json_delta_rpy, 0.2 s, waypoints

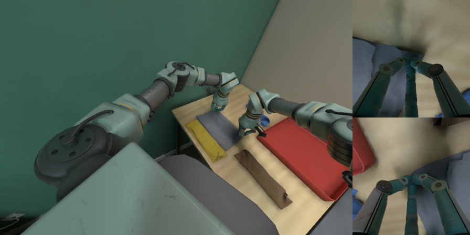R 593 -14 27, 5 -13 -99, -34 93 -14, 2, tips 0 -7 148, 8 5 148, -8 6 148. L 665 191 28, 17 8 -98, 89 42 19, 0, tips 0 5 149, 6 -4 148, -5 -4 149. Base. Camera 87 50 590, 49 41 -77, 64 -77 0

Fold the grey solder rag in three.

{"right": {"position": {"x": -0.1, "y": 0.0, "z": 1.3}, "rotation": {"roll": 0.0, "pitch": 0.1, "yaw": 0.0}, "grip": 0.00, "thumb": {"thumb_x": 0.0, "thumb_y": 13.1, "thumb_z": -7.3}, "index": {"index_x": -14.9, "index_y": -9.4, "index_z": -9.7}, "middle": {"middle_x": 15.9, "middle_y": -10.7, "middle_z": -9.8}}, "left": {"position": {"x": -0.3, "y": 0.4, "z": 1.4}, "grip": 0.02, "thumb": {"thumb_x": 0.0, "thumb_y": -7.9, "thumb_z": -4.9}, "index": {"index_x": -8.9, "index_y": 5.9, "index_z": -6.4}, "middle": {"middle_x": 10.0, "middle_y": 6.5, "middle_z": -7.0}}}
